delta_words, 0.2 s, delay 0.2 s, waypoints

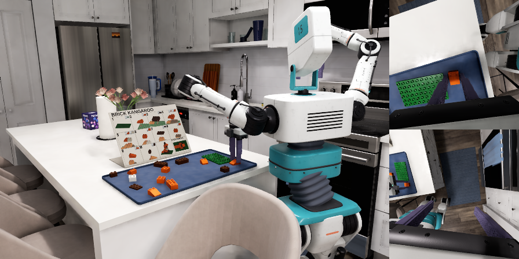R 594 104 1661, 0 100 0, 94 0 34, 128. L 194 497 1513, 0 100 0, 50 0 -87, 38. Base. Camera 527, -1 22 98, 100 2 0

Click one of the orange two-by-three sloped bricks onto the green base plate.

R right 0 L down 6 away 1 tipaway 0 close 38 B500500500
